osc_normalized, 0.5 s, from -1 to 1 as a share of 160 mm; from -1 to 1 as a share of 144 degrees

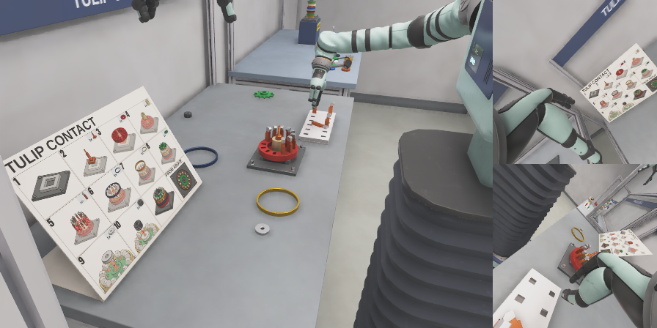R 382 -464 122, 2 2 -100, 18 98 2, 7, tips 13 25 104, 13 53 105, 5 37 62. L 466 276 501, 0 0 -100, -99 -14 0, 81, tips 13 10 103, 18 -89 104, 3 -89 105. Base. Camera 266 684 563, 25 -82 -51, -95 -30 1

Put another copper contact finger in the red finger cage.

[-0.253, -0.354, -0.215, -0.006, 0.007, 0.063, 0.84, 0.000, 0.000, 0.000, 0.000, 0.000, 0.000, 0.000, 0.000, 0.000, 0.001, -0.002, 0.000, 0.000, 0.000, 0.000, -1.00, 0.000, 0.000, 0.000, 0.000, 0.000, 0.000, 0.000, 0.000, 0.000, 0.000, 0.000, 0.000]
